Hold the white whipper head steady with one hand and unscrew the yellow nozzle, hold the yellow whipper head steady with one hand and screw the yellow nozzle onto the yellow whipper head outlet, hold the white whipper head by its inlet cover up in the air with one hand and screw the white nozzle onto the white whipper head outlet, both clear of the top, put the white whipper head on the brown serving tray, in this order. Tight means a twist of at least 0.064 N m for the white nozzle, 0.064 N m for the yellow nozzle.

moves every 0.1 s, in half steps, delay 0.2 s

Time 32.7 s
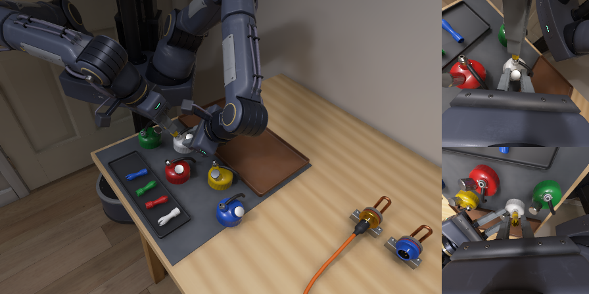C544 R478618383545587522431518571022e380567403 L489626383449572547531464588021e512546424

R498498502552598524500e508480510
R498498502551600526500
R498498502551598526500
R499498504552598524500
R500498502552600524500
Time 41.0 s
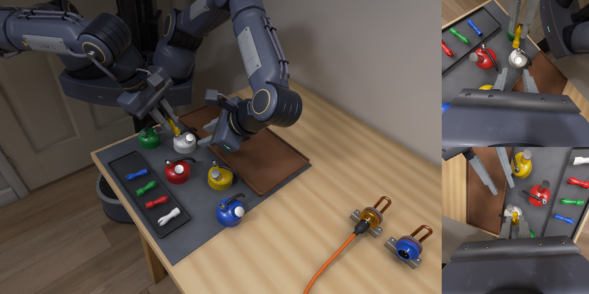C544 R482611377544590505446531422014e382571402 L501615373445574538523470592032e514548423

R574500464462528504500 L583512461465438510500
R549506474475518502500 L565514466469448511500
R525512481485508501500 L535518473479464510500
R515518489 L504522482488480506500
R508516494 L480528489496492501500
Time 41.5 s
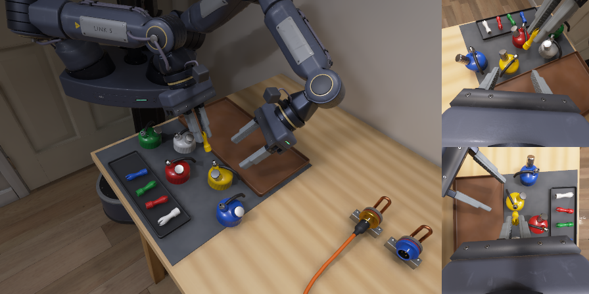C544 R500612367536587468428505431014e403564409 L521618363433573485476497597070e525545435

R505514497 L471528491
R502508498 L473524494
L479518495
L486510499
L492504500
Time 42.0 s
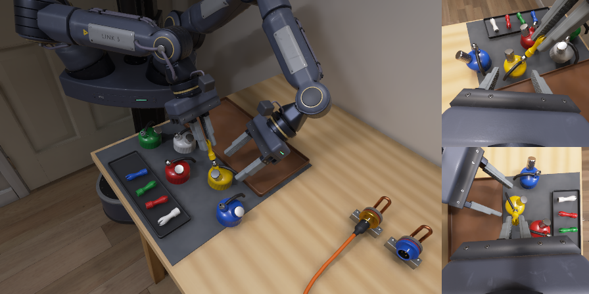C544 R503616365537587467428504431014e406566409 L516626360433571479470500595070e526546435

hold
hold
hold
L496502501
L490506500
L482514498498500502500
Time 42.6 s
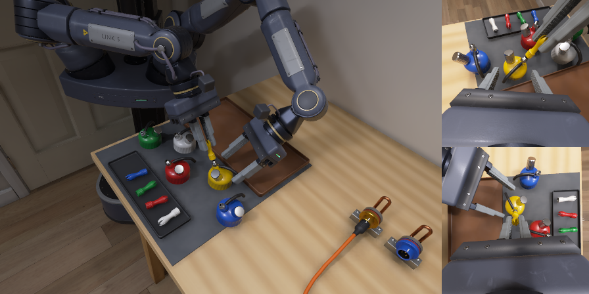C544 R503616365537587467428504431014e406566409 L515627360433571479470500595070e526546435

L478518497
L479520495
L477518495
L481514496
L486510499
